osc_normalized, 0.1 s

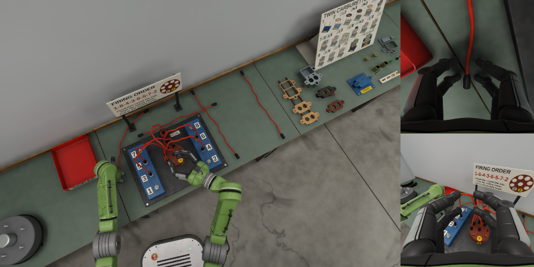R 573 -159 411, 68 69 -26, 71 -70 0, 23, tips 19 -19 147, 18 19 147, -18 19 147, -18 -19 147. L 631 189 17, 4 13 -99, -24 -96 -13, 28, tips 18 22 146, 18 -22 146, -18 -20 147, -18 22 146. Base. Camera 351 -188 1354, 31 -9 -95, -20 -98 3

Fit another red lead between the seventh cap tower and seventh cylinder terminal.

[0.000, 0.000, 0.000, 0.000, 0.000, 0.000, 0.64, 0.000, 0.000, 0.000, 0.000, 0.000, 0.000, 0.000, 0.000, 0.000, 0.000, 0.000, 0.000, 0.000, 0.000, 0.000, 0.000, 0.000, 0.000, 0.66, 0.000, -0.010, 0.002, 0.000, 0.007, 0.000, 0.000, 0.009, 0.000, 0.000, 0.000, 0.000, 0.000, 0.000, 0.000]
